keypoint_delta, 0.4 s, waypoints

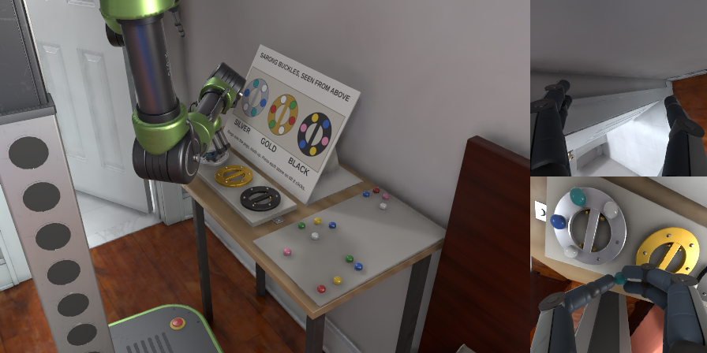R -156 695 1173, 1 100 -1, 86 -1 -51, 8, tips 0 -13 130, 12 13 131, -12 13 132. L -303 490 1813, 9 66 75, 16 73 -66, 126, tips 0 75 145, 12 -74 147, -12 -74 147. Base. Camera 749, 0 54 84, 100 1 0

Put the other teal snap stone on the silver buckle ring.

R481507528506501498492501507t500502499i500498499m500496498 L500500500500500499500499499 B500500500
